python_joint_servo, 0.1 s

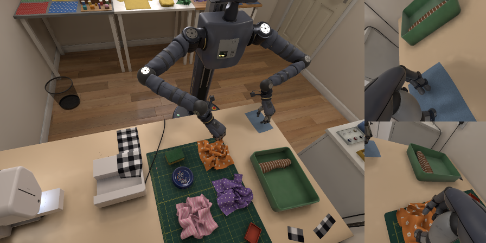R joints 67 59 -77 105 84 -46 0, 536 -190 863, -3 12 -99, 73 68 6, 18, tips 15 23 124, 15 70 125, 7 43 74, -10 40 66, -22 40 60. L joints 60 54 -92 127 23 -77 88, 447 186 776, -1 0 -100, -100 -9 1, 34, tips 15 -22 124, 24 -71 126, 6 -71 125, -10 -40 66, -21 -39 60. Torso joints 640. Base. Camera 954 -574 1677, -54 23 -81, 28 96 8
right.servo_j([1.178, 1.036, -1.349, 1.826, 1.458, -0.798, 0.006])
right.gripper.move(0.018)
right.move_thumb(0.015, 0.023, 0.124)
right.move_index(0.015, 0.070, 0.125)
right.move_middle(0.007, 0.043, 0.074)
right.move_ring(-0.010, 0.040, 0.066)
right.move_little(-0.022, 0.040, 0.060)
left.servo_j([1.046, 0.943, -1.600, 2.215, 0.398, -1.347, 1.544])
left.gripper.move(0.034)
left.move_thumb(0.015, -0.022, 0.124)
left.move_index(0.024, -0.071, 0.126)
left.move_middle(0.006, -0.071, 0.125)
left.move_ring(-0.010, -0.040, 0.066)
left.move_little(-0.021, -0.039, 0.060)
torso.move(0.640)
base.move(0.000, 0.000, 0.000)

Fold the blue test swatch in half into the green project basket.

right.move_index(0.015, 0.071, 0.125)
right.move_middle(0.007, 0.044, 0.074)
right.move_little(-0.021, 0.040, 0.060)
left.servo_j([1.033, 0.941, -1.606, 2.201, 0.381, -1.328, 1.540])
left.move_middle(0.006, -0.071, 0.124)
